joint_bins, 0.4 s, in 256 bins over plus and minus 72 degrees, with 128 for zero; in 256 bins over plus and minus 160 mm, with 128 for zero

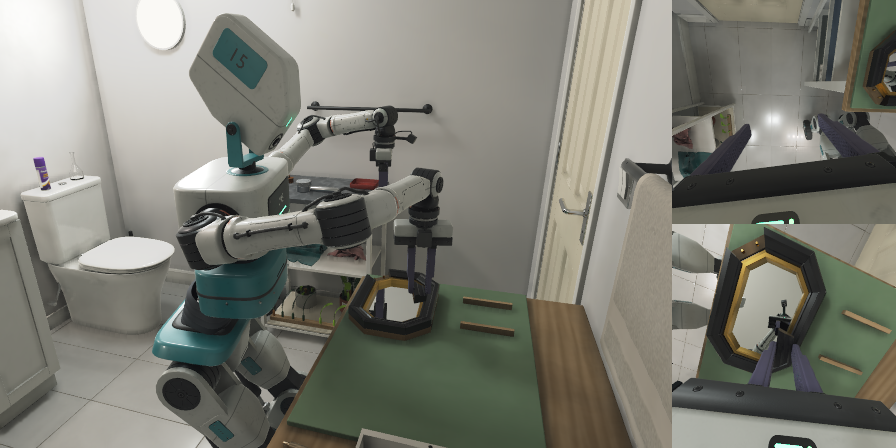R joints 107 18 -99 83 -74 89 -30, 492 -61 101, 0 -1 -100, 100 6 0, 29. L joints 141 69 -121 105 -69 103 -147, 390 380 182, 0 0 -100, 0 -100 0, 124. Torso joints 272. Base. Camera 422 -1058 642, -12 93 -36, 99 12 -1

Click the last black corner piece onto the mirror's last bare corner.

133 103 127 129 136 121 217 0 128 128 128 128 128 128 128 247 128 128 128 128
